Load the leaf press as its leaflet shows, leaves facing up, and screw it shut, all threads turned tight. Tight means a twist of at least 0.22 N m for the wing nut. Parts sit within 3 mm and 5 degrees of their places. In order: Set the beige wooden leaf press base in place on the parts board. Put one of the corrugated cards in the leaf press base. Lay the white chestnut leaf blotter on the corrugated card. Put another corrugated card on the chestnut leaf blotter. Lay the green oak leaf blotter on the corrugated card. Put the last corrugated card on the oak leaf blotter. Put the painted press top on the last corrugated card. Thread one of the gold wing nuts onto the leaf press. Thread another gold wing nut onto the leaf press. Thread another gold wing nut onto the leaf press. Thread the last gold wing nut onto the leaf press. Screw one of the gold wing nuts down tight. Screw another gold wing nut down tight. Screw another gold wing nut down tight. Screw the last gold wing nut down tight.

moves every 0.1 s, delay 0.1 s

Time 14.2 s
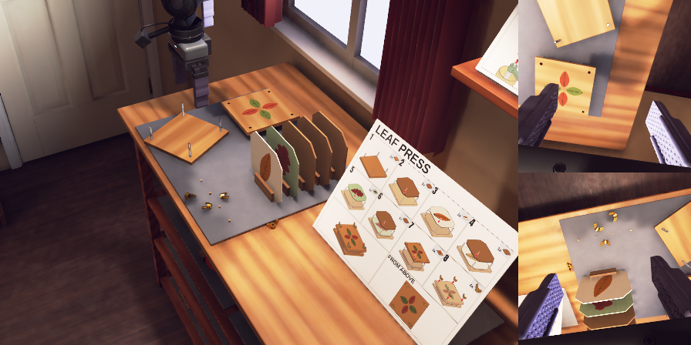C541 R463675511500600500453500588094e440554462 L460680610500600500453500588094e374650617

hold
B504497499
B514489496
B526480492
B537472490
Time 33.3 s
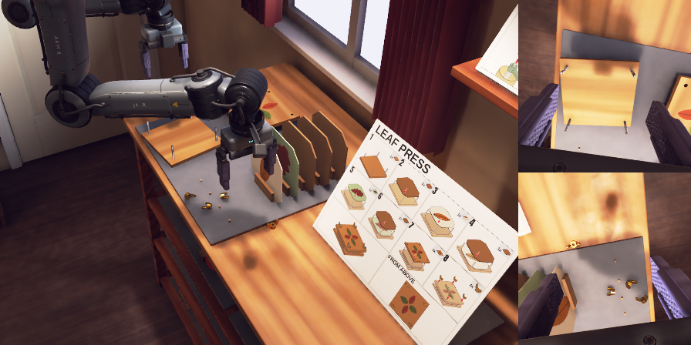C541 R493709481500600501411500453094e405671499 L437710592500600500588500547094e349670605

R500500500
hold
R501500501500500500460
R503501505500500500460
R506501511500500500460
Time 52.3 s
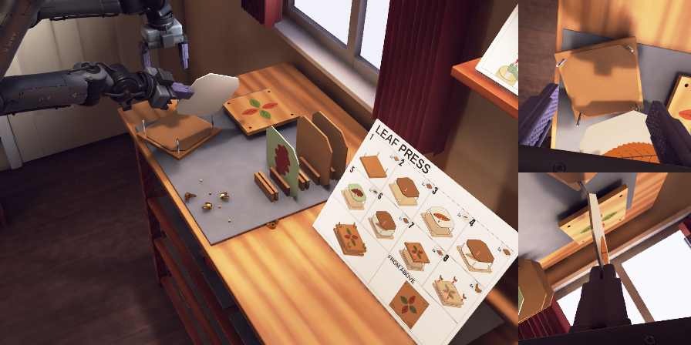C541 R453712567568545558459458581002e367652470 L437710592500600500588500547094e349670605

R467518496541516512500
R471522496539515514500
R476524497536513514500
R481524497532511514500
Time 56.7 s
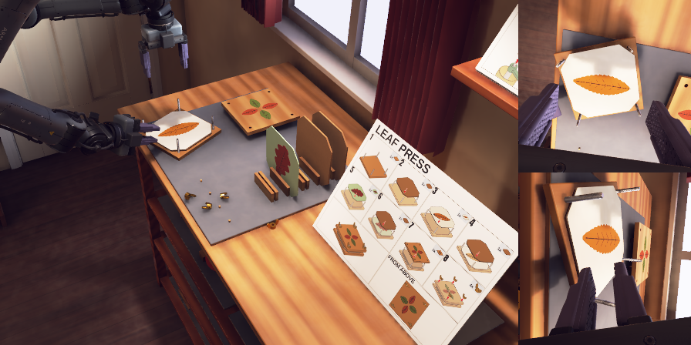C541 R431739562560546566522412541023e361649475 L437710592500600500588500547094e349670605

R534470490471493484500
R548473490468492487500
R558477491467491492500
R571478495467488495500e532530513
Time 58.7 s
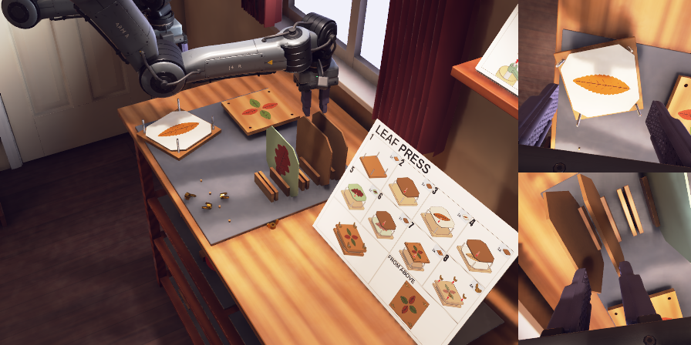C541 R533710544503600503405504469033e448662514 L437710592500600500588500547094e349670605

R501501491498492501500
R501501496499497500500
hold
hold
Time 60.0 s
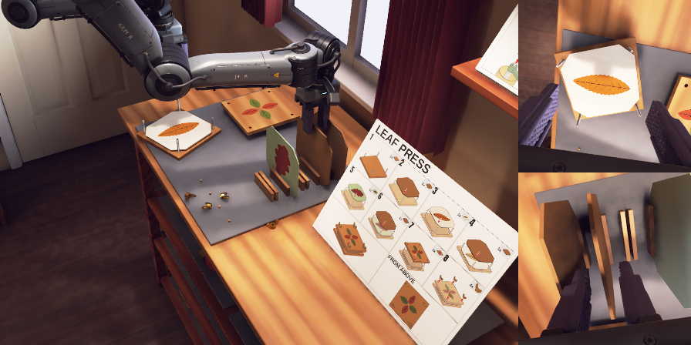C541 R533720539500600500412500453033e452661509 L437710592500600500588500547094e349670605

hold
R499500500500500500468
hold
hold
hold
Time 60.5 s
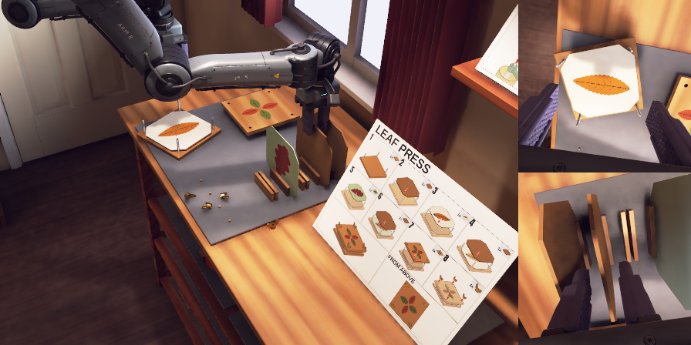C541 R533720539500600500412500453026e451661509 L437710592500600500588500547094e349670605

hold
hold
hold
hold
R500495500
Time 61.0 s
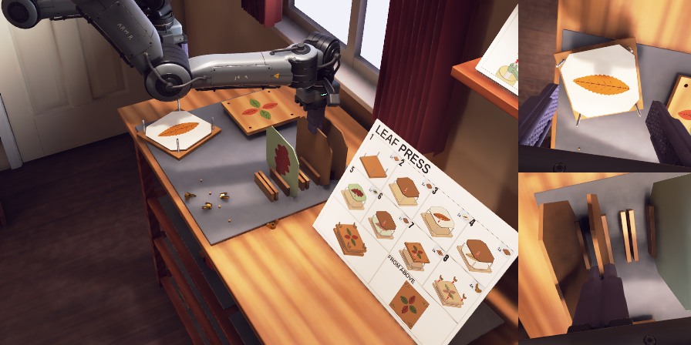C541 R533720539500600500412500453003e451661509 L437710592500600500588500547094e349670605

R500489501
R498482505
R495477511
R489477522
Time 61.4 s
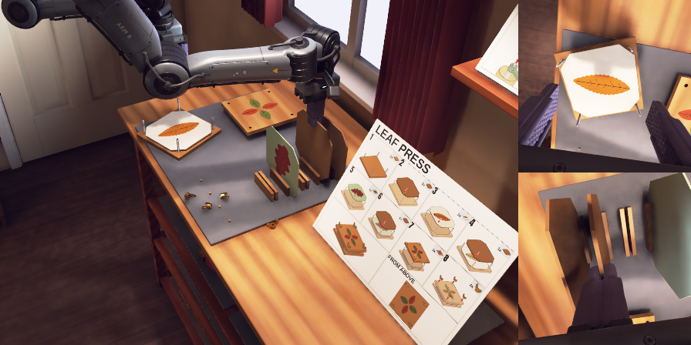C541 R533714540500600500412500453003e451661511 L437710592500600500588500547094e349670605

R484479531
R480487537
R478494540
R477498542
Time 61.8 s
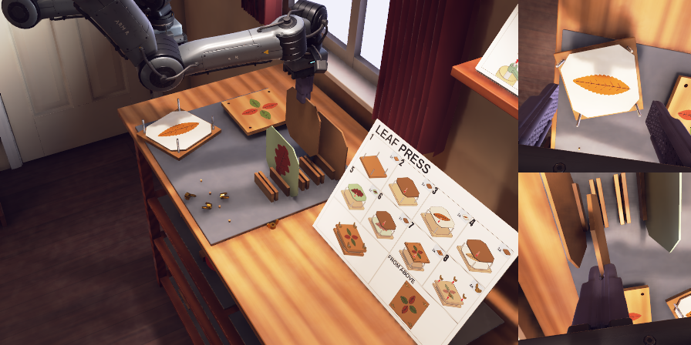C541 R525707554500600500412500453003e446662519 L437710592500600500588500547094e349670605

R478500541
R479499538501502499500
R480498533502506498500
R482499523504511495500
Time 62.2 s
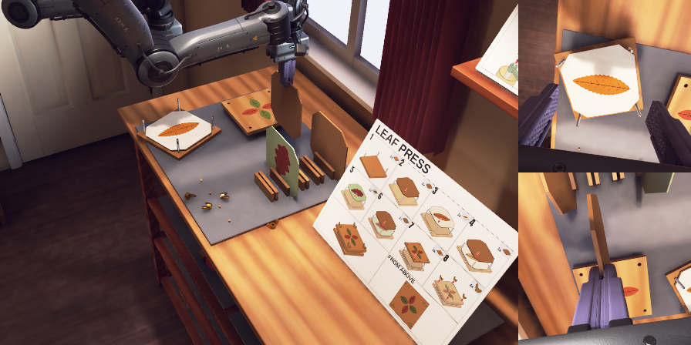C541 R515706572501600500411501455003e442662524 L437710592500600500588500547094e349670605

R484500511506517493500
R485501501509523491500
R485502497512528489500
R482503494516532488500
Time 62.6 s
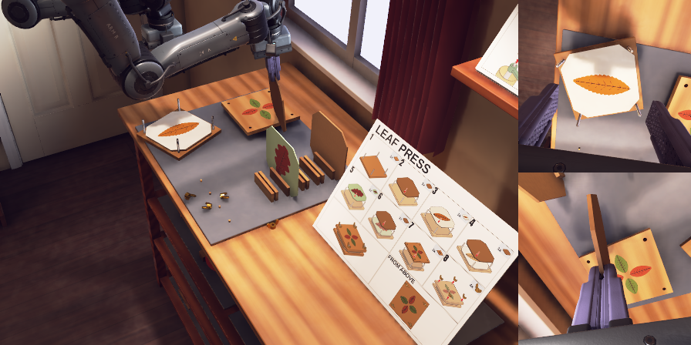C541 R507706576518598510402519491003e431668513 L437710592500600500588500547094e349670605

R478503493521533489500
R474503494525532490500
R470504496528531491500e484494426
R466506497531529494500e480490436
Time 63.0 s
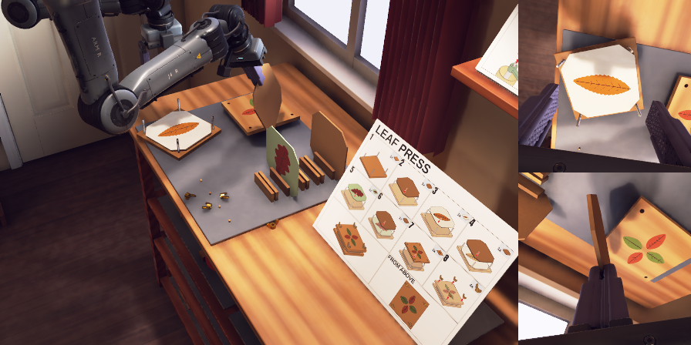C541 R498707573539588527412527539003e424670491 L437710592500600500588500547094e349670605

R463506498534527497500
R460505498535526499500
R457505498536524500500e443488478
R453505498539521502500
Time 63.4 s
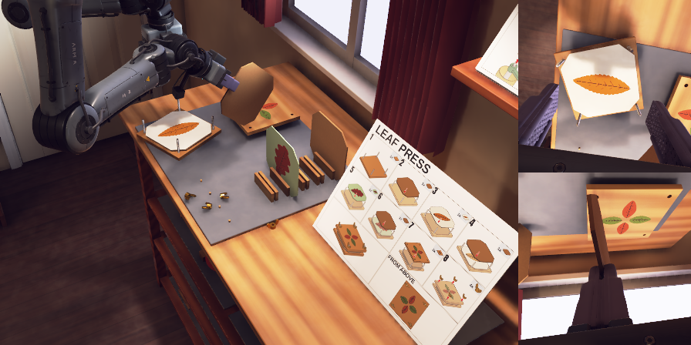C541 R478710572559564550441491580003e402665467 L437710592500600500588500547094e349670605

R451506497540517505500
R447509496541514508500
R446513495541512510500
R448519496539509514500
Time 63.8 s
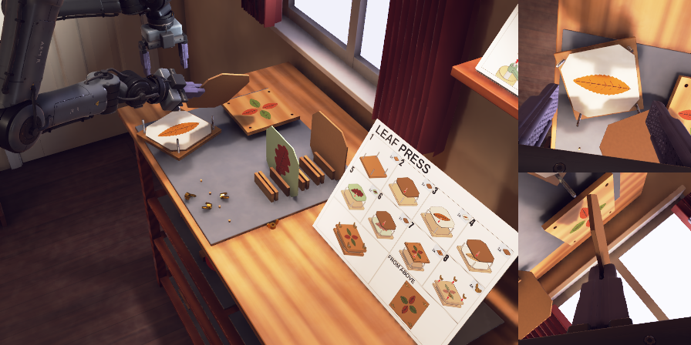C541 R459713570566539564462444573003e387658462 L437710592500600500588500547094e349670605

R453523497537507518500
R461525498534505520500
R467525500529504520500
R476524502522502517500
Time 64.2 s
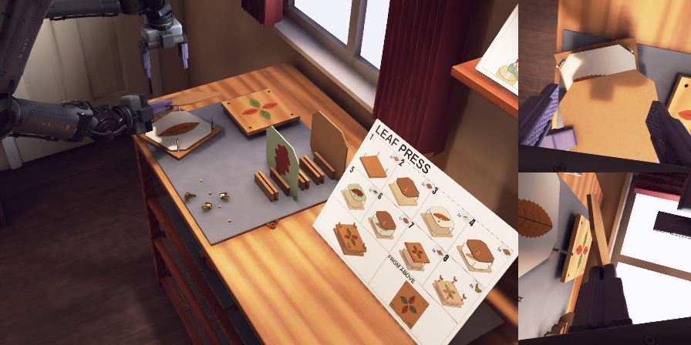C541 R439723569566520573490407535003e376654464 L437710592500600500588500547094e349670605

R485521503516501515500
R493516502510501511500
R497510502505501507500
R499505502502500503500
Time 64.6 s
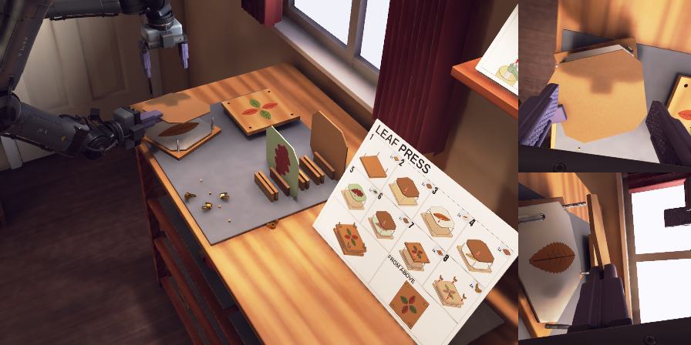C541 R433731570564517575509401514003e374656471 L437710592500600500588500547094e349670605

hold
hold
hold
R501503499
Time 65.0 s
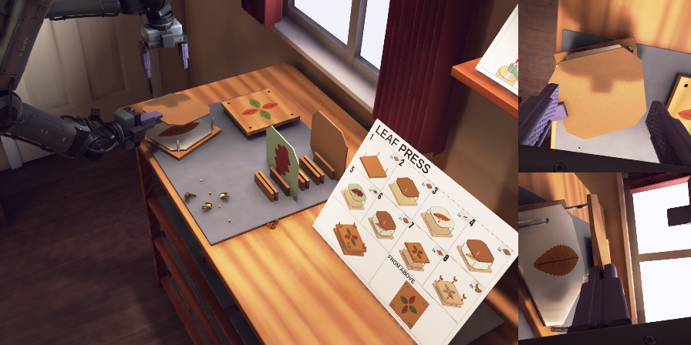C541 R433732570564517575511401513003e374657471 L437710592500600500588500547094e349670605

R502507498500499500500
R502513499500498500500
R502518499
R501521500
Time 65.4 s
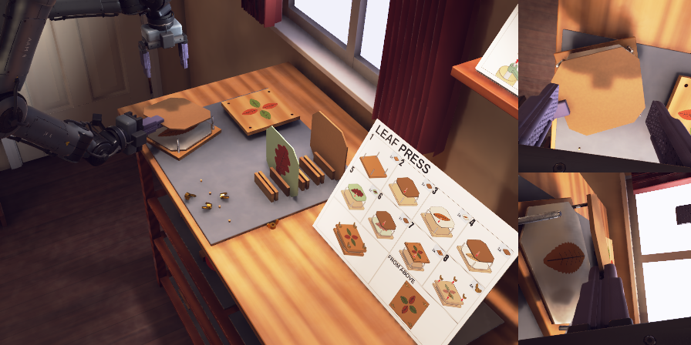C541 R434737570562517576511401513003e377659473 L437710592500600500588500547094e349670605

R500522500
R500517500
R500510500500500500519
R500505499
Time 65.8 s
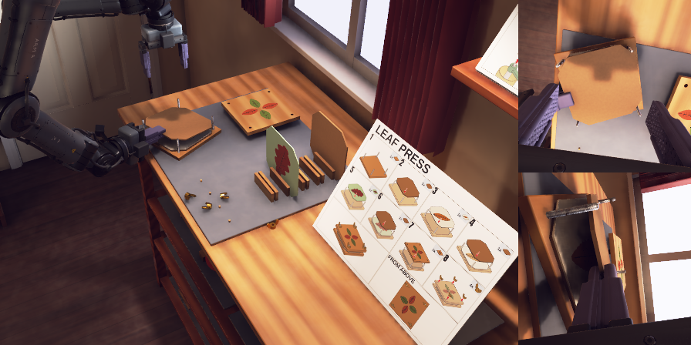C541 R434744570562517576511401513003e379661478 L437710592500600500588500547094e349670605

hold
hold
hold
hold
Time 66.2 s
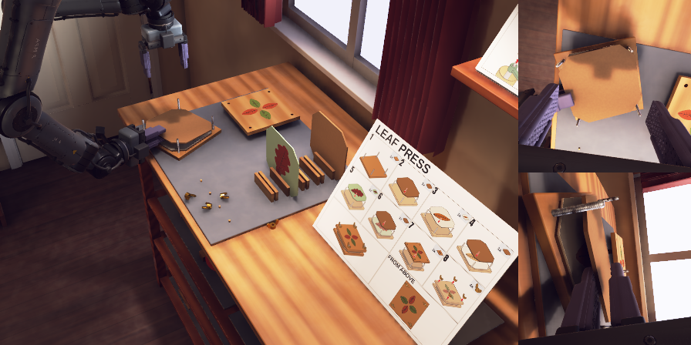C541 R434745569562517576511401513022e380662479 L437710592500600500588500547094e349670605

hold
hold
R500501501496500504500
R501501501491500508500
R501500501487500511500e492491485
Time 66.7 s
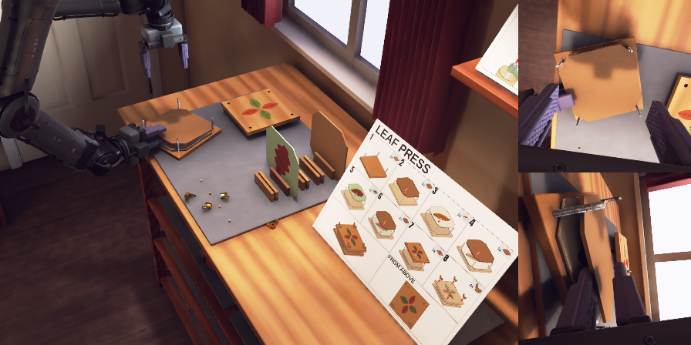C541 R434745570561525575516403519022e378660476 L437710592500600500588500547094e349670605

R500500499485500512500
R496500496489500509500
R492500492495500504500
R491500490
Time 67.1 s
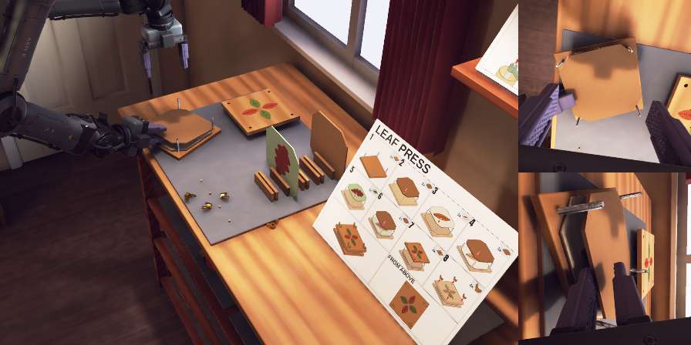C541 R433745569557544570528410534022e375658472 L437710592500600500588500547094e349670605

R492499489499500500500
R496491489498500499500
R500481489496501496500
R507475487491501491500
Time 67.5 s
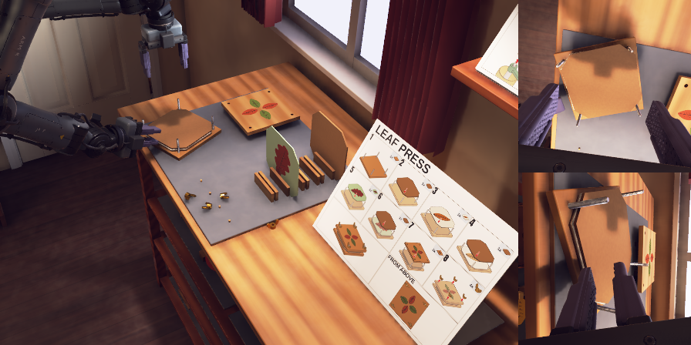C541 R430742564557545568527411537022e373655468 L437710592500600500588500547094e349670605

R515471486484501487510
R526470483476500485500
R535471480471499485500
R545474478468498490500
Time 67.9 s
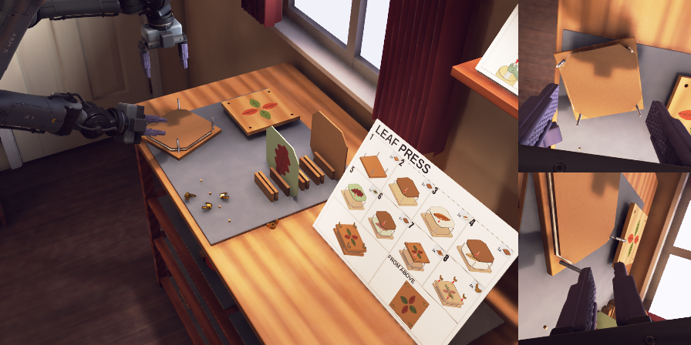C541 R439730557567551554510421561023e368649464 L437710592500600500588500547094e349670605

R552477477466498495500
R559479481466495499500
R564480485467491503500
R567478489470487506500e545534524
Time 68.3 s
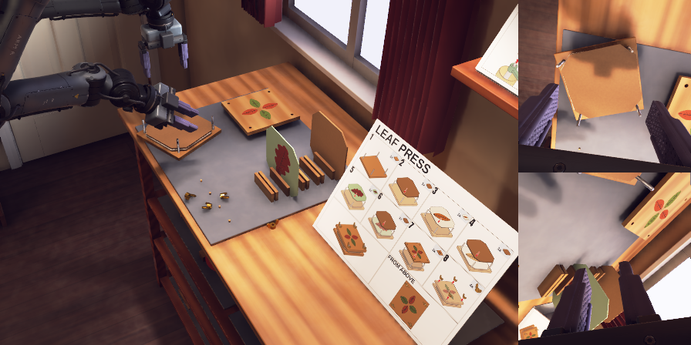C541 R462720548568568529500461592032e371653466 L437710592500600500588500547094e349670605

R565478493472483508500e560534524
R563479497473477509500
R561481502475473510500
R558485503477469511500
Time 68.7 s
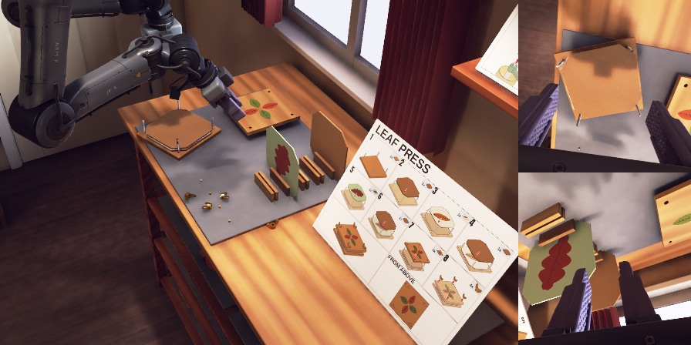C541 R494709546550585514468504595032e405668477 L437710592500600500588500547094e349670605

R552490502479465512500
R540497499482461512500
R530502495484458512500
R518506488485454512500
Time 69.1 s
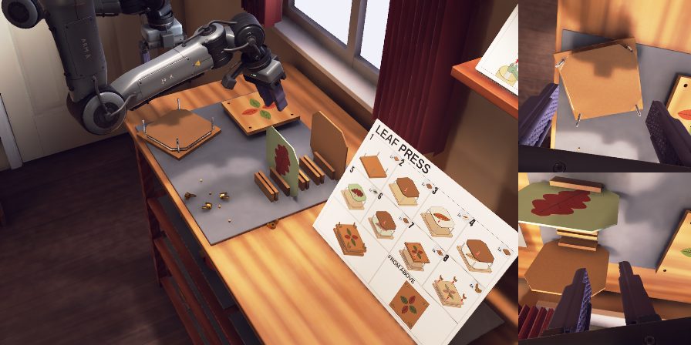C541 R511707546530595511425517564032e417671492 L437710592500600500588500547094e349670605

R508507481487452511500
R498507476489451510500
R493505473491452509500
R494503475493460507500
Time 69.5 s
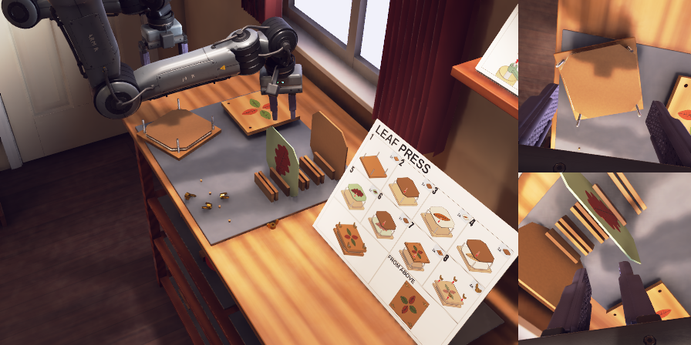C541 R514710537508600506400508494032e424670506 L437710592500600500588500547094e349670605

R496502479495469505500e506500498
R499501486497480503500e504500496
R501501492498489501500e503500498
R501500497
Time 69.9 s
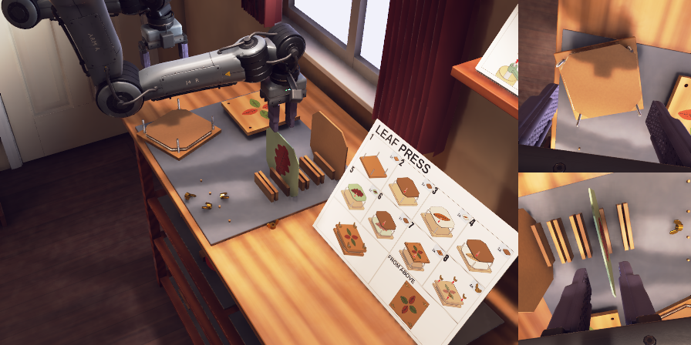C541 R513711529500600501411500455032e426670507 L437710592500600500588500547094e349670605

R501500499
hold
hold
R500504500
R499509499
